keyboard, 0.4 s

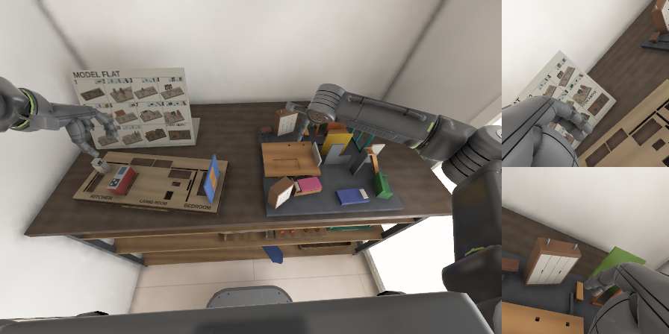R 178 419 491, -13 99 9, 37 -3 93, 81, tips 13 -11 103, 20 89 104, 6 89 105, -9 34 56, -18 33 50. L -331 292 296, 0 100 0, -12 0 -99, 48, tips 12 -9 104, 20 -69 106, 5 -70 105, -8 -34 56, -18 -32 50. Base. Camera 584, 0 79 61, 100 0 0

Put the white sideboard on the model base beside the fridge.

R> d47 f3 w24 i1 e16 j2 x1
